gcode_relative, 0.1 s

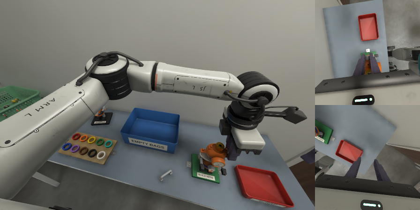R 421 -451 178, 0 0 -100, 40 -92 0, 51. L 379 -191 162, 0 -24 -97, -100 -3 1, 17. Base. Head 13 40. Camera 153 19 529, 75 17 -64, 23 -97 0

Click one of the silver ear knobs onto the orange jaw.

T2 G91 G1 X-0.1 Y0.0 Z-1.5 A0.0 B0.0 C0.0 S7.4
